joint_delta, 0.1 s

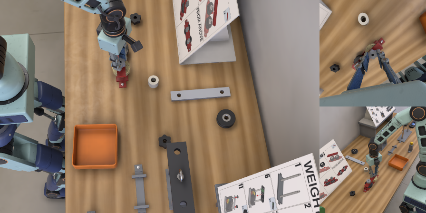R joints 4 13 16 131 -6 37 45, 373 68 72, 0 0 -100, -48 -88 0, 29. Torso joints 372. Base. Camera 426 -569 1183, 5 39 -92, 100 -10 1

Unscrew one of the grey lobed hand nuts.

R535503542498478502264490 B500500500
